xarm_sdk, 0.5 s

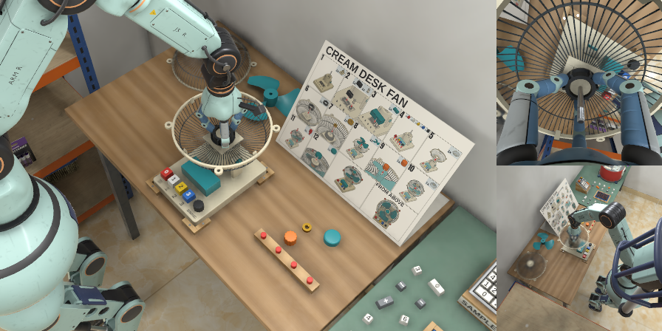R 436 -148 151, 0 0 -100, -100 9 0, 42, tips 0 -27 146, 27 16 146, -26 15 146. Base. Camera -75 -794 1168, 39 43 -81, 74 -67 0
arm.set_servo_cartesian([436.4, -147.8, 151.1, -179.7, 0.2, -94.9])
arm.set_gripper_position(254)
arm.move_thumb(0.0, -27.0, 146.1)
arm.move_index(26.8, 16.0, 146.4)
arm.move_middle(-25.6, 14.5, 145.9)
base.move(0.0, 0.0, 0.0)

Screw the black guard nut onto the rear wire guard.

arm.set_servo_cartesian([436.1, -147.3, 150.8, -179.5, -0.2, -83.2])
arm.set_gripper_position(408)
arm.move_thumb(0.0, -41.7, 146.3)
arm.move_index(37.8, 21.4, 146.6)
arm.move_middle(-36.6, 21.2, 146.2)
base.move(0.0, -0.1, 0.0)
